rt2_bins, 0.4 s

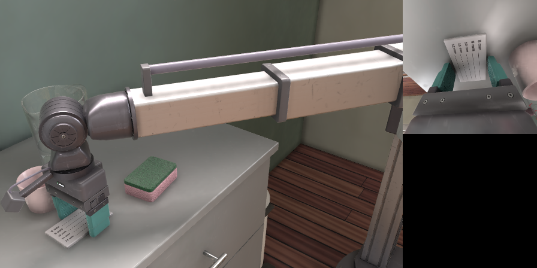R 739 -471 14, 0 0 -100, 8 -100 0, 68. Camera 1020 18 490, -67 -54 -51, -62 79 -1

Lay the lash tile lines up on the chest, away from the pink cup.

0 128 128 130 128 128 128 109
